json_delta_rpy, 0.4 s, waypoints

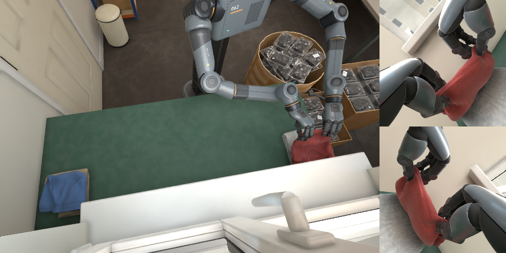R 692 43 128, 55 -14 -82, 83 24 51, 1, tips 16 41 122, 24 58 125, 6 59 126, -13 51 121. L 724 152 130, 56 -13 -82, -62 58 -52, 2, tips 16 -40 122, 25 -60 125, 6 -59 126, -13 -51 121. Base. Camera 743 -566 974, -34 17 -93, 42 91 1

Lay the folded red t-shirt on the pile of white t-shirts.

{"right": {"position": {"x": -13.5, "y": 3.6, "z": -17.3}, "rotation": {"roll": 1.1, "pitch": 6.1, "yaw": 0.0}, "grip": 0.00, "thumb": {"thumb_x": 5.4, "thumb_y": 31.0, "thumb_z": -16.3}, "index": {"index_x": -2.0, "index_y": -21.6, "index_z": -9.9}, "middle": {"middle_x": 0.0, "middle_y": -14.9, "middle_z": -7.1}, "ring": {"ring_x": -0.1, "ring_y": 0.4, "ring_z": 0.0}}, "left": {"position": {"x": -13.0, "y": 3.4, "z": -16.6}, "rotation": {"roll": 1.5, "pitch": 6.3, "yaw": 0.1}, "grip": 0.00, "thumb": {"thumb_x": 5.9, "thumb_y": -32.1, "thumb_z": -17.0}, "index": {"index_x": -2.0, "index_y": 21.4, "index_z": -9.7}, "middle": {"middle_x": 0.0, "middle_y": 15.1, "middle_z": -7.0}, "ring": {"ring_x": -0.2, "ring_y": 0.0, "ring_z": -0.5}}, "base": {"forward": -0.1, "left": 0.0, "turn_left": -0.1}}
